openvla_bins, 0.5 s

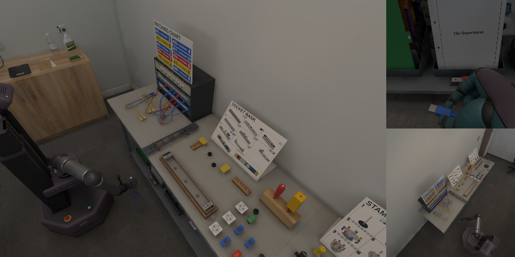R -534 452 1806, -29 10 95, 91 -27 31, 3, tips 16 33 125, 16 57 126, 7 45 64, -10 43 57, -21 41 52. Base. Camera 1842, 2 -71 -70

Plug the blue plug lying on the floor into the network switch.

129 104 104 128 128 128 0 128 128 128 128 128 128 128 128 128 128 128 128 128 128 128 128 128 128
